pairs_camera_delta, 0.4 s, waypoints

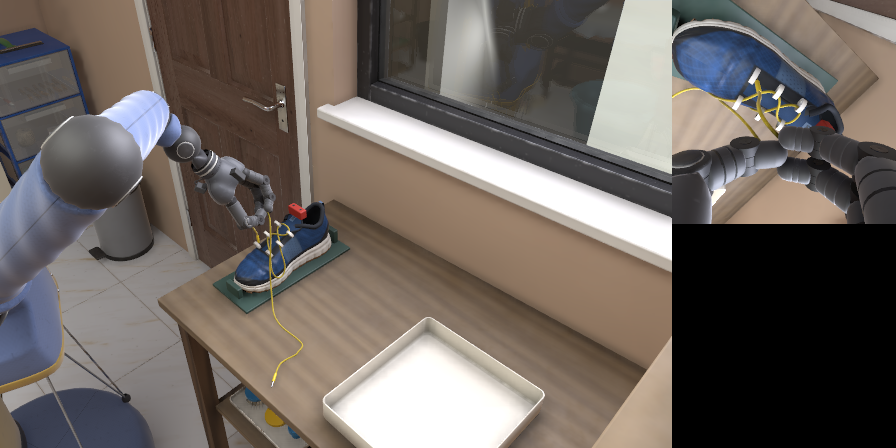R -165 -25 1355, 58 53 62, 18 -83 53, 0, tips 0 -9 157, 15 4 159, -15 5 159. Base. Camera 961, -2 -81 -59

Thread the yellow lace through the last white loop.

position x=-6 y=+8 z=-3 rotation rx=+0.0 ry=+0.0 rz=-0.1 thumb thumb_x=+0 thumb_y=+5 thumb_z=-3 index index_x=+0 index_y=-4 index_z=-2 middle middle_x=+0 middle_y=-4 middle_z=-2 | base forward=+0 left=+0 turn_left=+0.0
